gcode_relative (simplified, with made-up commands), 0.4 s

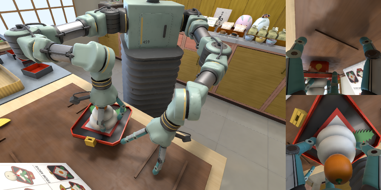R 444 -269 103, 1 -1 -100, -96 27 -1, 93, tips 0 -56 146, 44 46 144, -44 2 144. L 567 -143 56, -12 -36 -93, 97 17 -19, 142, tips 0 82 147, 71 -41 147, -75 -37 148. Base. Camera 825 -236 515, -75 20 -63, 22 97 5

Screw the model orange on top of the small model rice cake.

T1 G91 G1 X-1.0 Y-6.0 Z3.9 A0.1 B0.1 C-11.9 S105.5
T1 M100 (thumb) 0.0 -12.9 0.0
T1 M100 (index) 13.3 8.1 0.3
T1 M100 (middle) -14.4 7.5 0.9
T2 G91 G1 X-0.1 Y1.2 Z-0.2
T2 M100 (middle) 6.3 2.3 3.9
